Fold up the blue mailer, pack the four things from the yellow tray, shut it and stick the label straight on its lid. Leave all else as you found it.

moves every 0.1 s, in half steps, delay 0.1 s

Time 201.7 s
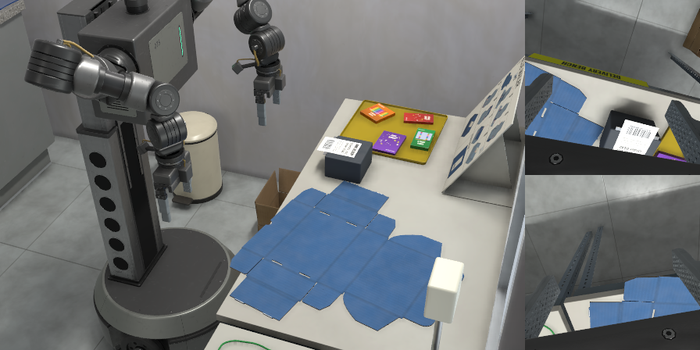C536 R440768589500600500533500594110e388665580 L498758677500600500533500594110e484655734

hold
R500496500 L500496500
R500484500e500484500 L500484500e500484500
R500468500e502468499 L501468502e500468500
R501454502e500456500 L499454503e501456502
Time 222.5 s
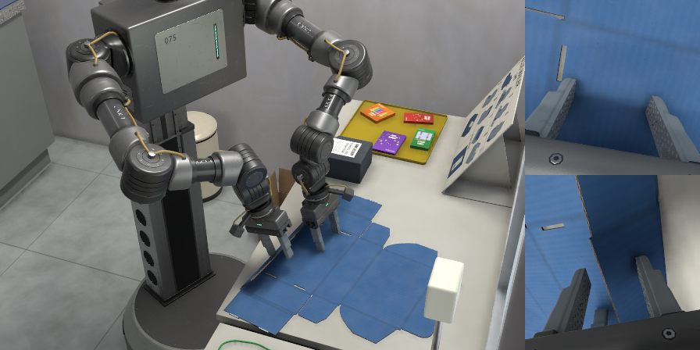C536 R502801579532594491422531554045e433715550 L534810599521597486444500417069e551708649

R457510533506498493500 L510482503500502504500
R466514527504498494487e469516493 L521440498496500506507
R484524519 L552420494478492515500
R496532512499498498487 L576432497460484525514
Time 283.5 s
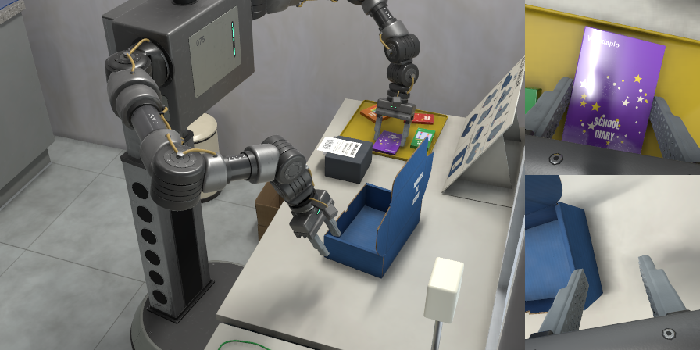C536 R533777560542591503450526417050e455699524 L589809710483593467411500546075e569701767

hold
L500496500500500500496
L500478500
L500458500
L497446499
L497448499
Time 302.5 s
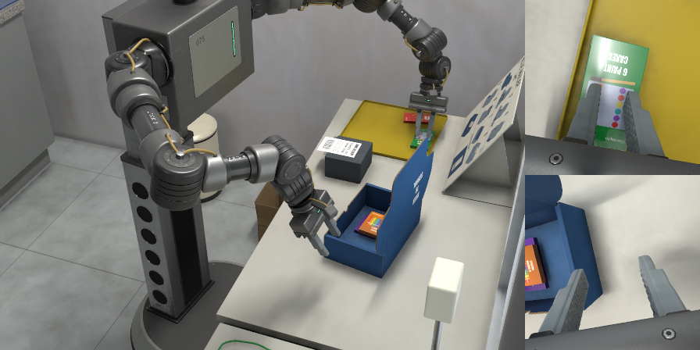C536 R532777560542591503450526417050e455699524 L615806714486593465407500538023e575702753

L479494517
L490482508
L498472501
L499472498500500500540
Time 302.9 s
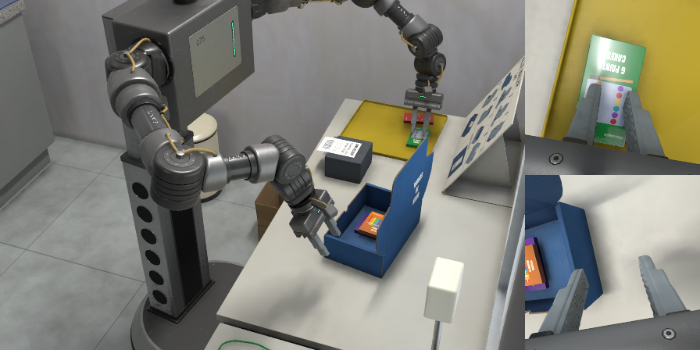C536 R533777561542591503450526417050e455699524 L612804717486593465407500538023e573700758

L501472497500500500540
L500474500500500500540
L501482502500500500540
hold
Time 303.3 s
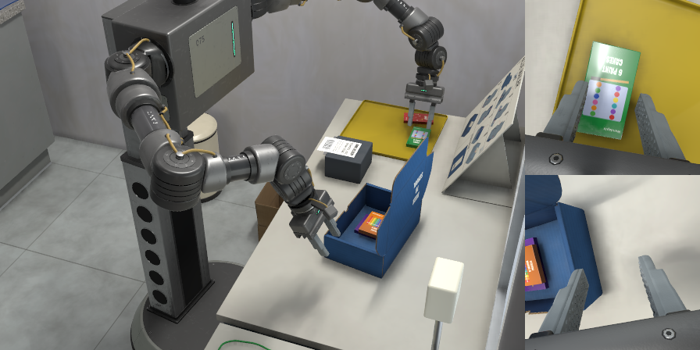C536 R533777560542591503450526417050e455699524 L612798716486593465407500538054e573696760

hold
L499500498
hold
hold
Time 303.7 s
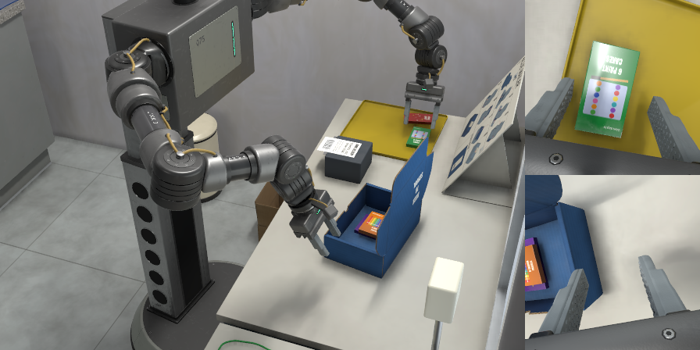C536 R533777560542591503450526417050e455699524 L612798716486593465407500538073e573696760

hold
L500526500
L500548500
L500554500
L500542500500500500492
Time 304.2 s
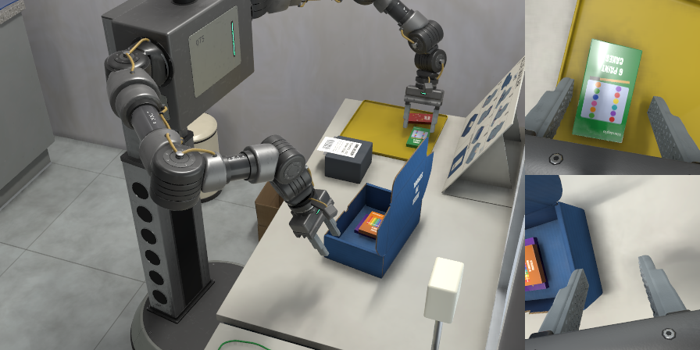C536 R532777560542591503450526417050e455699524 L612803716486593465407500538073e573699759

L499522498
L502506499
hold
hold
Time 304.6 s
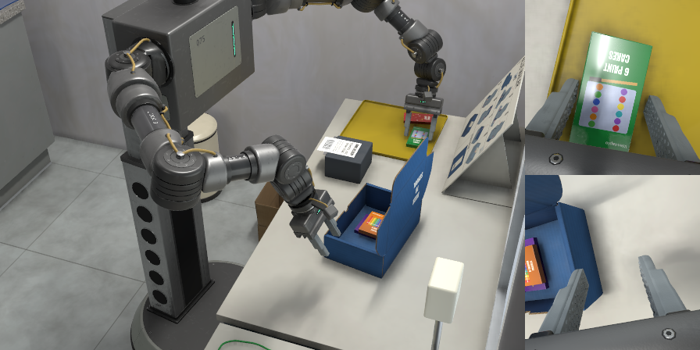C536 R533777560542591503450526417050e455699524 L612809716485593465407500538065e574703756

L500500500500500500488
hold
L500500500
hold
L500496500500500500496
L500478500
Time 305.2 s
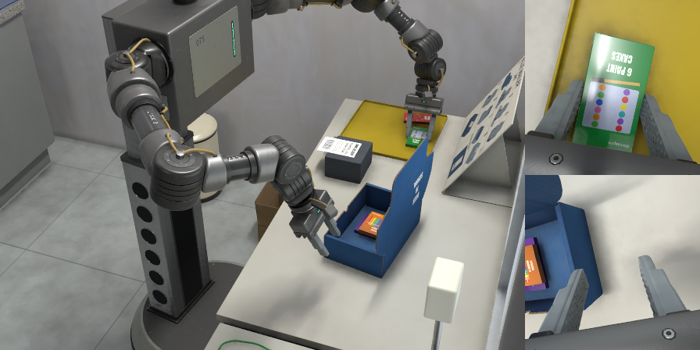C536 R533777560542591503450526417050e455699524 L612809716485593465407500538056e574703756

L500458500
L500446500
L498448501
L498468501
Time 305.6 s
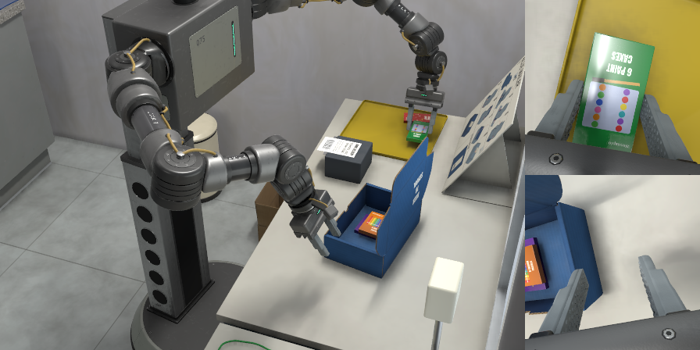C536 R533777560542591503450526417050e455699524 L613801716486593465407500538055e573698759

L500488500
L500500500500500500500
hold
hold
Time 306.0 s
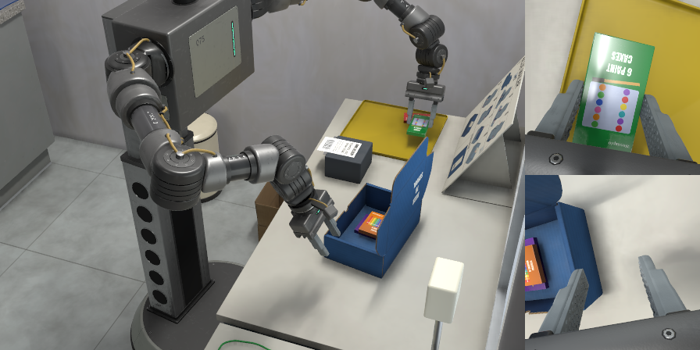C536 R533777560542591503450526417050e455699524 L612797716486593465407500538055e573695760

hold
hold
L480492452500474500500
L459484404500448500500
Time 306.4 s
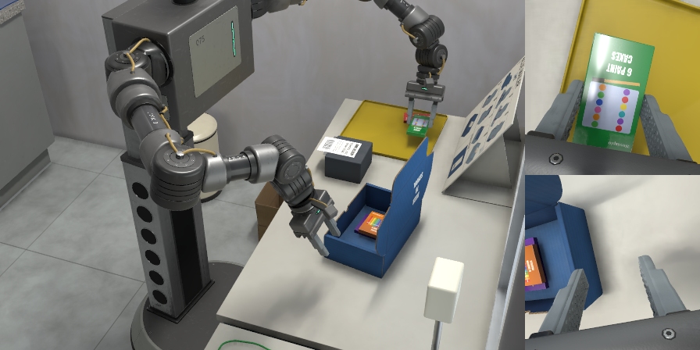C536 R533777560542591503450526417050e455699524 L612797716486593465407500538055e573696760

L447478381500436500500
L447478381500436500500
L450480382500436500500
L449482380500434500500
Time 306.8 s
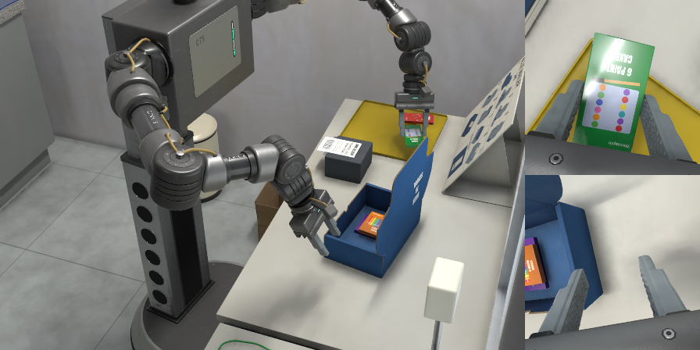C536 R532777560542591503450526417050e455699524 L603794695501593463400500498055e571697763

L451482384500436500500e529504428
L449480380497434499500e534500398
L450480382500434500500
L451480384500436500500
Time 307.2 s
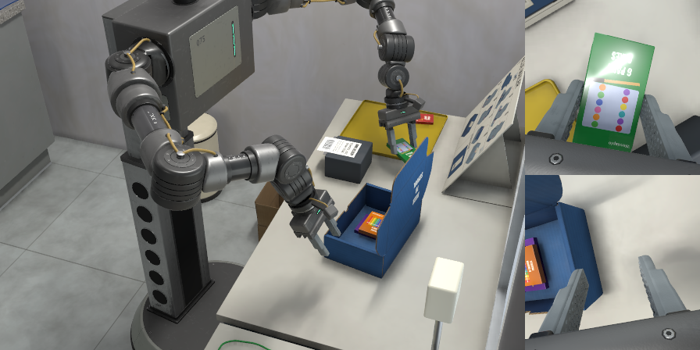C536 R533777560542591503450526417050e455699524 L592790670518593467412500453055e577698748

L449482380500440500500
L449486380500448500500
L453488379500462500500e482494328
L454492381500476500500e471498348
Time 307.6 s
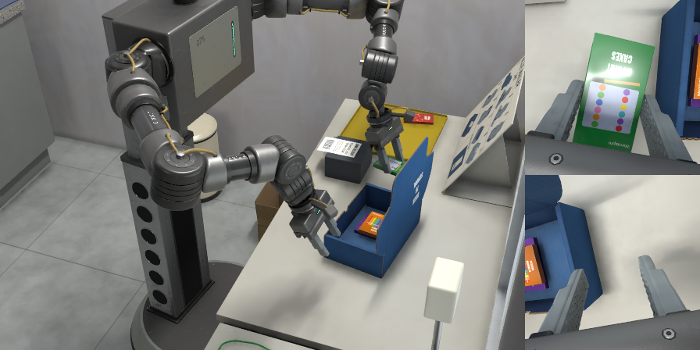C536 R533777560542591503450526417050e455699524 L581787645530593477439500421055e580698714

L453496379e461500362
L455504378
L464516396
L470534421
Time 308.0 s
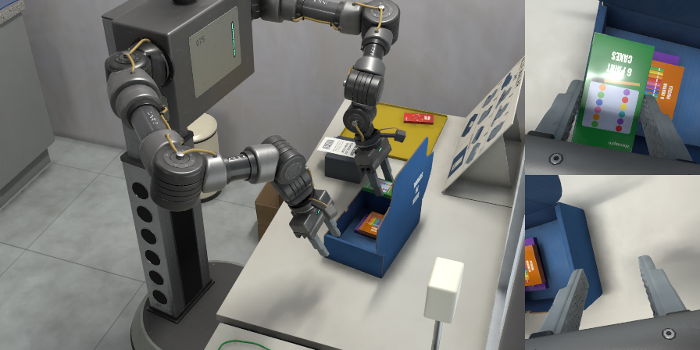C536 R533777560542591503450526417050e455699524 L572786620532593481448500415055e572698684

L482562456
L495580487
L503568501
L504544505
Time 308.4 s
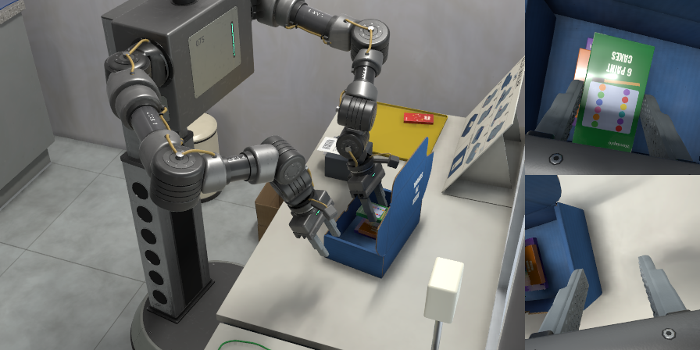C536 R532777560542591503450526417050e455699524 L567797608532593481448500415055e565707674

L502518504
L499506503500500500514
hold
hold
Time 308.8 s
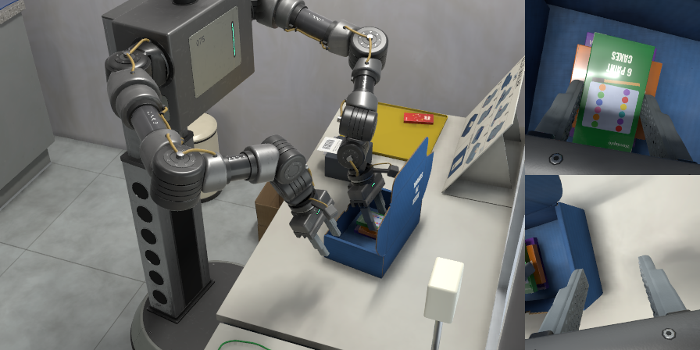C536 R533777560542591503450526417050e455699524 L568803609532593480447500415056e564711674

hold
hold
hold
hold
hold
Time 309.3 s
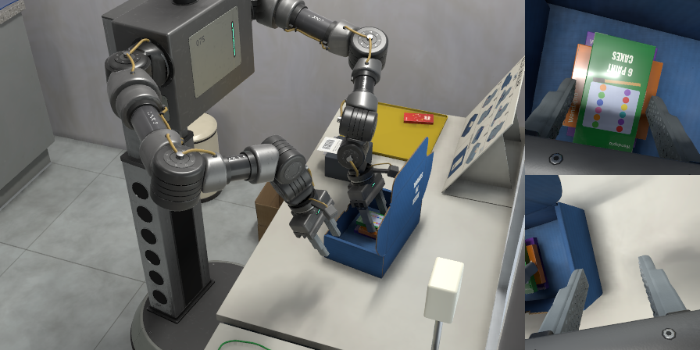C536 R533777560542591503450526417050e455699524 L568803609532593480447500415069e564711674

L500454500
L502412506
L507408527
L513436559500500500497e534452551
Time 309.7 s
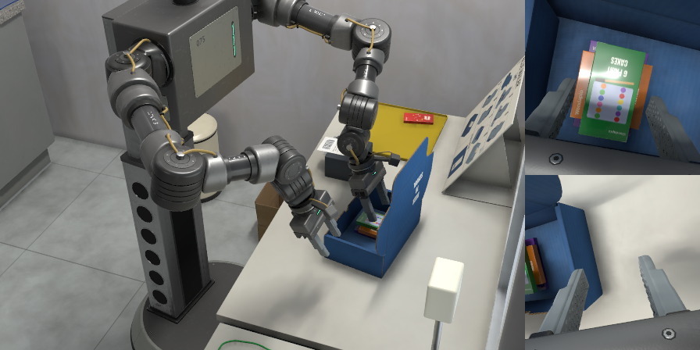C536 R533777560542591503450526417050e455699524 L568792610532593480447500415069e566705675

L523468594e541470580
L531488619500498500496e545484605
L533500629e542492619
L534502626
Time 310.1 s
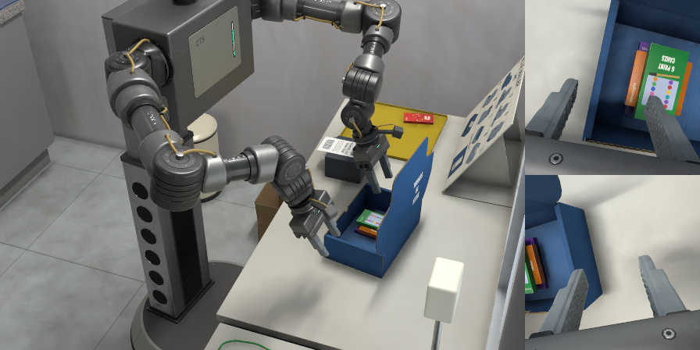C536 R533778560542591503450526417050e455699524 L573786630532593480448500414065e574698691

L538506625501496502500
L542510625502492499500
L545514622502490499500
L548516623500488500500e497498626
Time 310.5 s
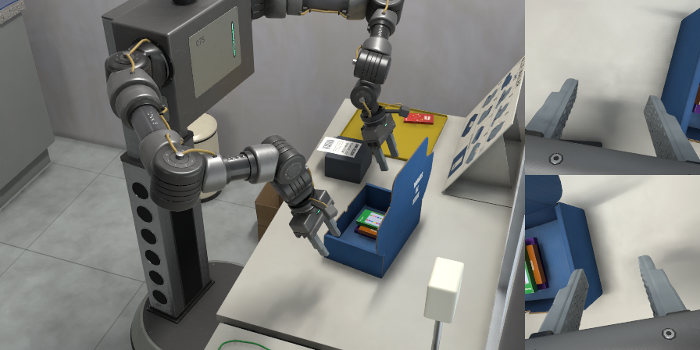C536 R533777560542591503450526417050e455699524 L582787656533593482451500413065e580698717

L550514622501488502500e488496624
L549514620500488500500
L547514621500488500500
L549514620500486500500
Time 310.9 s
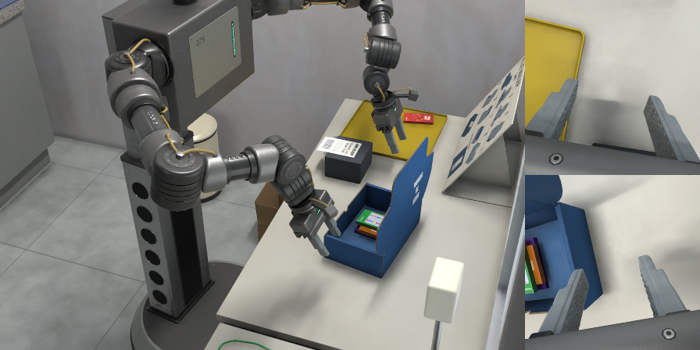C536 R533777560542591503450526417050e455699524 L592791682534593485459500409065e578698744

L549514620500486500500
L548516619500488500500
L548514619500488500500e455496585
L550514622500488500500e455490576
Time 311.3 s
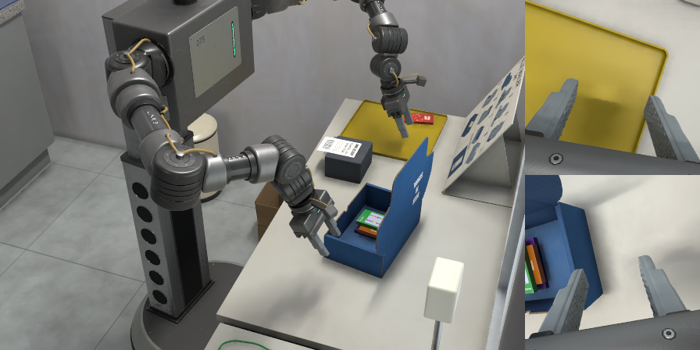C536 R533777560542591503450526417050e455699524 L603794707535593488468500405065e570699767

L549514620500488500500
L550514622500488500500
L550514622499486498500
L545514611499488498500
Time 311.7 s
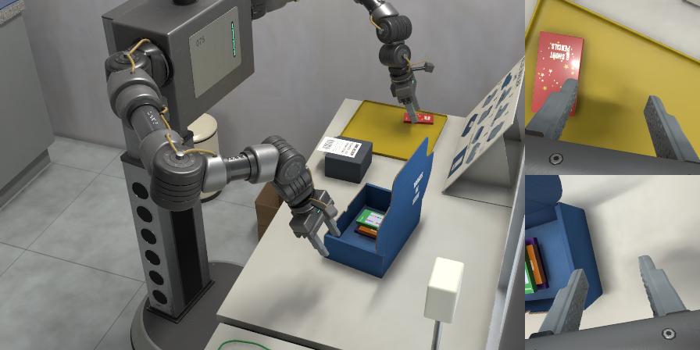C536 R533777560542591503450526417050e455699524 L613797732536593491476500403065e561698781

L529508572
L511502526
hold
L498498496502498499500
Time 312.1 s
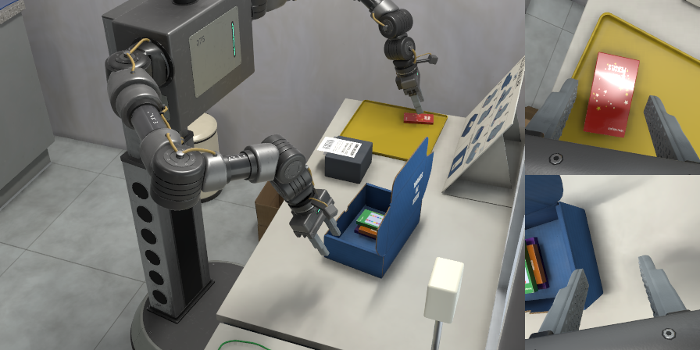C536 R533777560542591503450526417050e455699524 L619798745537593492480499402065e556698786

hold
L499500498500500500500
L498506501500500500503
L493526499500498500500
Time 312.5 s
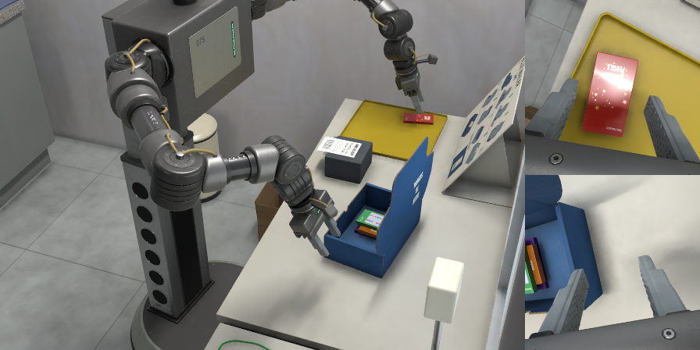C536 R533777560542591503450526417050e455699524 L618798745537593493481500402065e556699786

L488546496500496500500
L490550497
L497540499
L500524500
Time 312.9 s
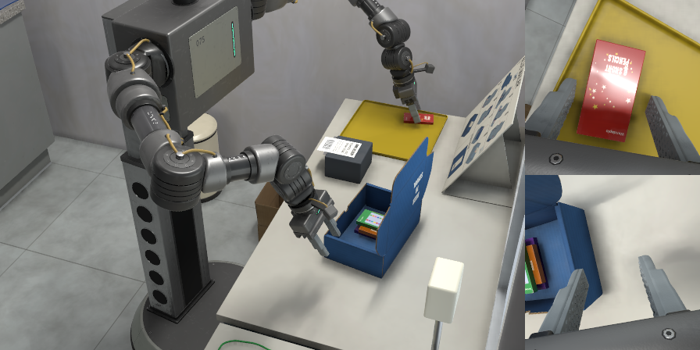C536 R533777560542591503450526417050e455699524 L617807744537593494483500401068e558702784

hold
hold
L500498500500500500490
hold
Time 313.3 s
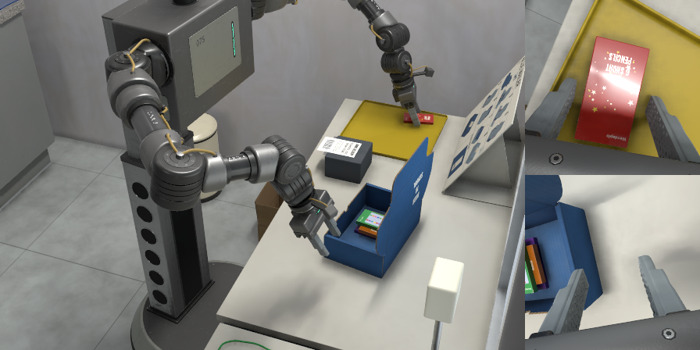C536 R533777560542591503450526417050e455699524 L617809744537593494483500402068e558703783

hold
hold
L501498502500500500488
hold
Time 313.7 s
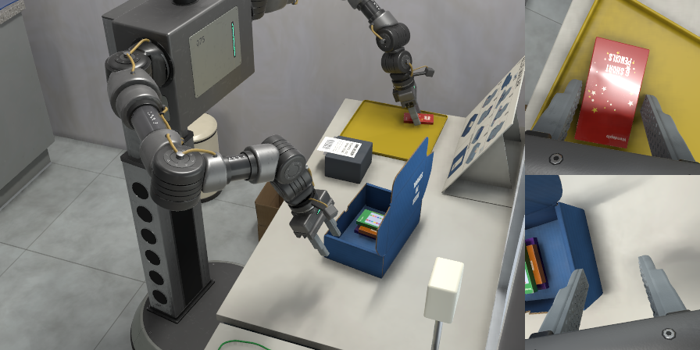C536 R533777560542591503450526417050e455699524 L617809744537593494483500402052e559703783

L498496501
L498478501
L500458500500500500497
L500446500
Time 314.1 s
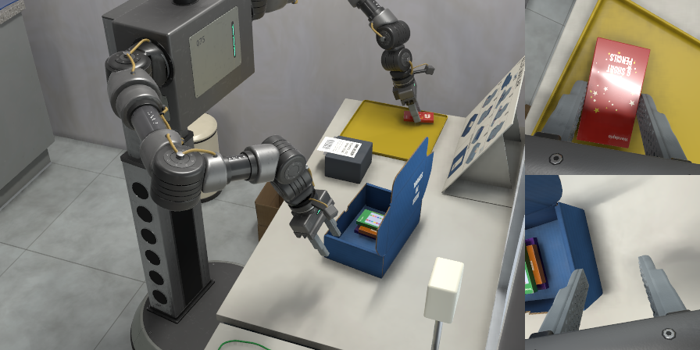C536 R533777560542591503450526417050e455699524 L617806745537593494483500401049e558702784

L500448500
L499468498
hold
L500500500
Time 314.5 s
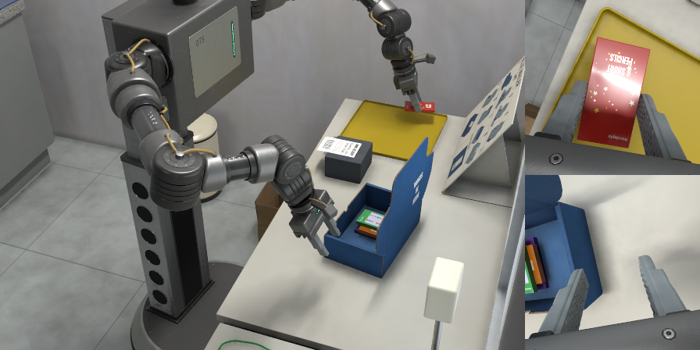C536 R532777560542591503450526417050e455699524 L617797744537593493483500402049e556699787

hold
hold
hold
L498498501
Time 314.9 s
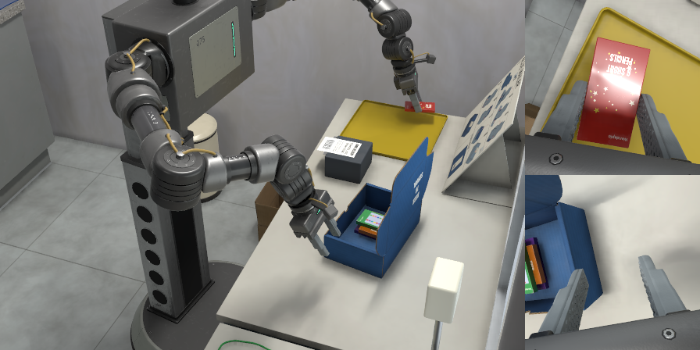C536 R533777560542591503450526417050e455699524 L617797744537593494483500402049e556699787

hold
hold
hold
L479494448500506500500e517492482
L458488396500510500500
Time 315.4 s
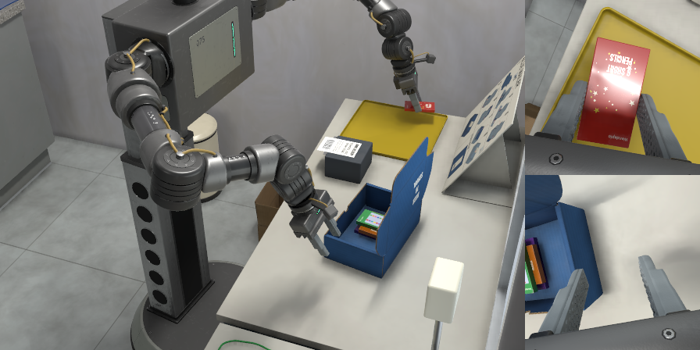C536 R533777560542591503450526417050e455699524 L616797744537593494483500402049e556699787

L448482368500514500500
L448484366500514500500
L449484370500514500500
L449486374500514500500e552498416
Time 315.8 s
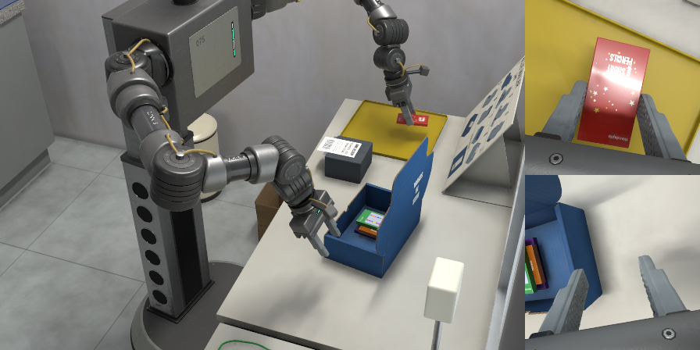C536 R533777560542591503450526417050e455699524 L606794717536593490473500404049e563698778

L451484373500514500500e553498407
L451484373500514500500e549500396
L447484370501514502500e545504387
L449484370500514500500e539496372
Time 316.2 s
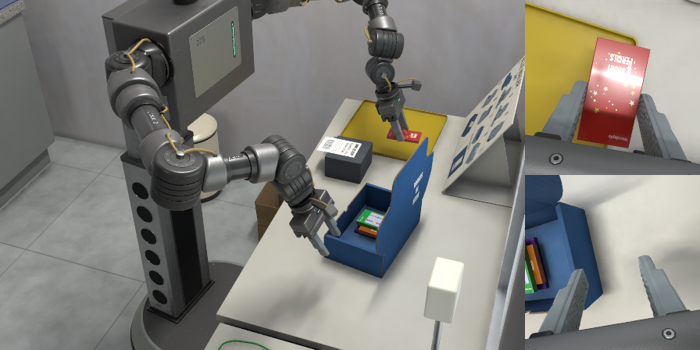C536 R533777560542591503450526417050e455699524 L595791691535593486463500407049e573699759

L449486374500514500500
L448484372500514500500
L450484371500514500500
L450486371500514500500
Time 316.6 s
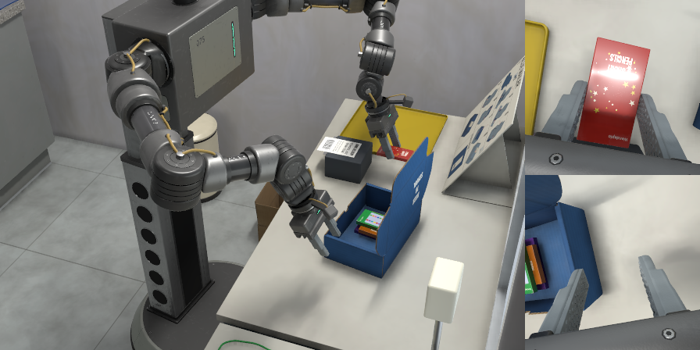C536 R533777560542591503450526417050e455699524 L584788664534593483454500411049e580698732

L454488370500510500500
L457492368500506500500e481496363
L462496369500504500500e473494369
L466498367
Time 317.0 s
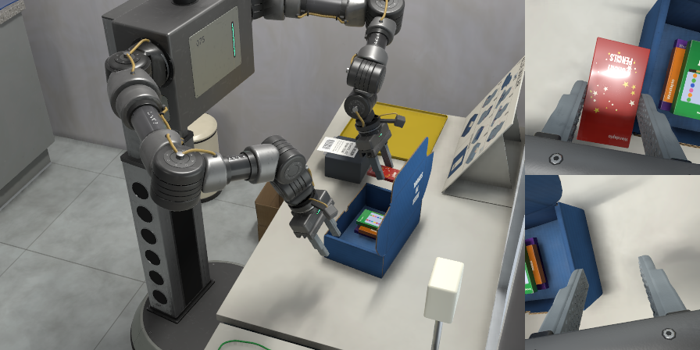C536 R533777560542591503450526417050e455699524 L574786637532593481448501414049e578698703

L470504372
L472514384
L483544425
L493570466
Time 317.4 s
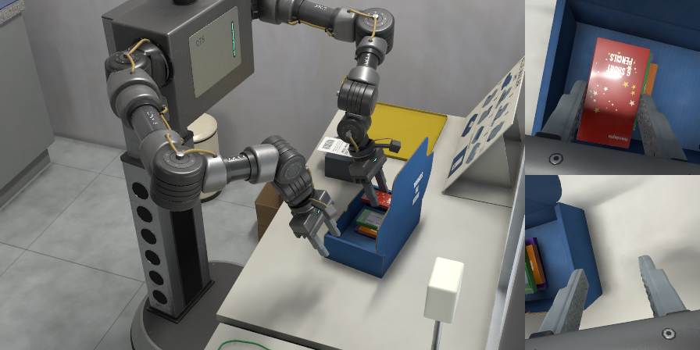C536 R532777560542591503450526417050e455699524 L568788611532593481448501415049e568700678

L500568496
L503544503
L502522506
L501508502500500500515
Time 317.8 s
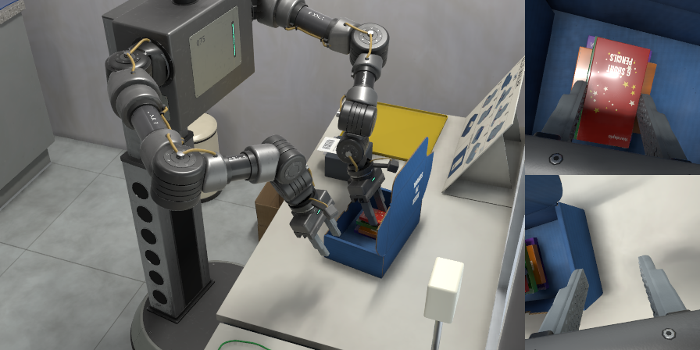C536 R533777560542591503450526417050e455699524 L568800609532593481448501415049e564708674

hold
L500498500
hold
hold
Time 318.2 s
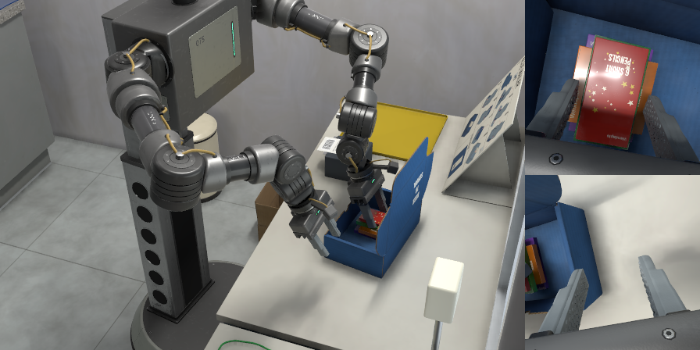C536 R533777560542591503450526417050e455699524 L567800609532593481448501415064e564709674

hold
hold
R513474506494472500500 L501454502500502500500
R529448512487442501503 L505408507500506500497
R537432517486428502500 L518390523502524499500
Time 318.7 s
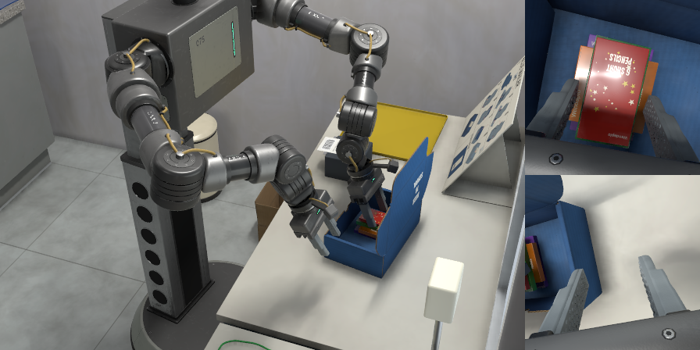C536 R533776561541591504456525414050e455698524 L567797609532593481448500415064e565707674

R533434517484428502505 L531402544504544500500e545416573
R535434516484428502500 L542408556505560502500e549420599
R536438514486428502500 L546412561508566503497
R541444509486428502500 L547414563508570503500
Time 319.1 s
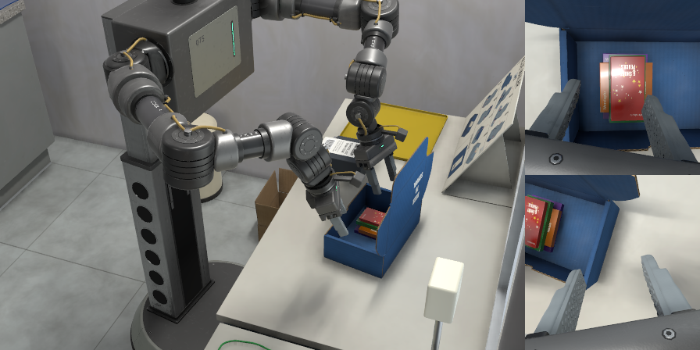C536 R541762564535592514505514401055e462687528 L573776616526593475427502432061e573690688

R544454502486428502500 L546416561507570501500
R551468492484426502500 L548420554507570501500
R554480485484426502500 L550430542507572501500
R560488478484428502500 L553450513507574501500
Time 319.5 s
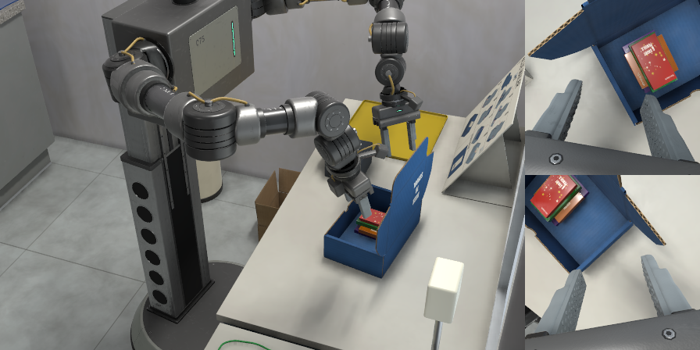C536 R550752564524595520554504416055e474677536 L583759629511595470403504476058e578678708

R557494477486434502500 L554472485509576501497
R538496482491456499500 L556484462509580501500
R515498490 L553490455509576501500
R500500494 L532492468504550500500
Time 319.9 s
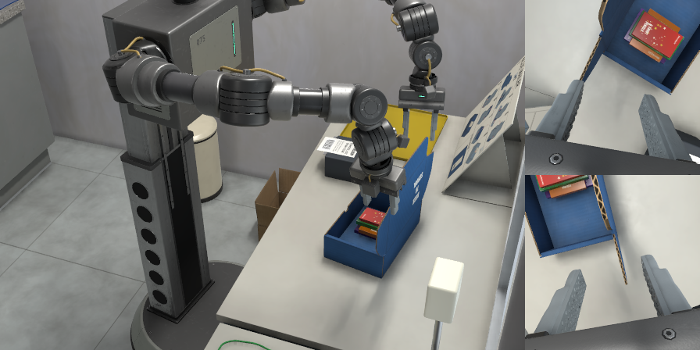C536 R561751561514597520585499447055e489672551 L595751628494596474405503530055e576671702

L509494485
hold
L500500506499500498500
hold
